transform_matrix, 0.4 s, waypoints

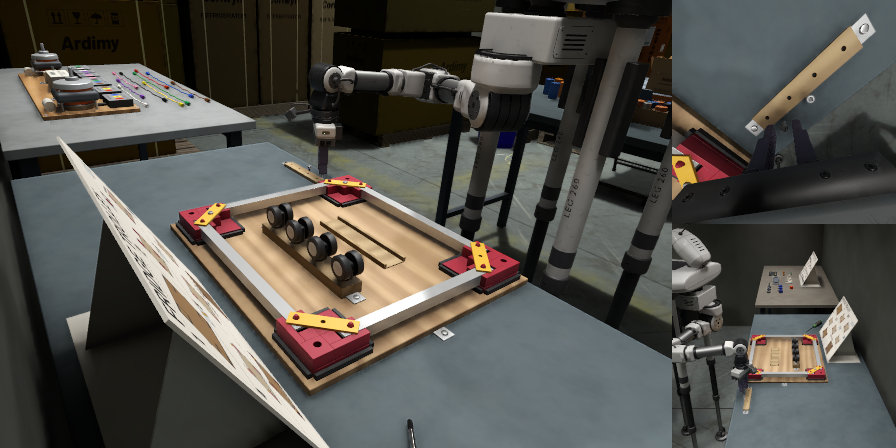R 530 -274 21, 0 0 -100, -26 -97 0, 23. Base. Camera 917 778 420, -34 -83 -45, -93 36 5
matrix: 0.965 -0.261 0.002 0.530 -0.261 -0.965 0.000 -0.274 0.002 -0.001 -1.000 0.021; gripper: 0.023
base: 0.000 0.000 0.000

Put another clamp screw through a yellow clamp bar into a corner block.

matrix: 0.965 -0.262 0.003 0.529 -0.262 -0.965 -0.001 -0.275 0.003 0.000 -1.000 0.018; gripper: 0.000
